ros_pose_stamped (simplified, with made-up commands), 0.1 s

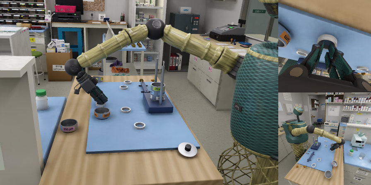R 822 -285 43, -61 2 -79, -3 -100 0, 16. Base. Camera 847 945 581, -17 -91 -37, -99 17 4
pose: {position: {x: 0.8215, y: -0.2853, z: 0.0427}, orientation: {x: -0.946, y: 0.016, z: 0.324, w: 0.004}}
gripper: {position: 0.0164}
base: {forward: 0.0000, left: 0.0000, turn_left: 0.000}

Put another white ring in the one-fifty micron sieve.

pose: {position: {x: 0.8207, y: -0.2855, z: 0.0512}, orientation: {x: -0.946, y: 0.017, z: 0.323, w: 0.004}}
gripper: {position: 0.0169}
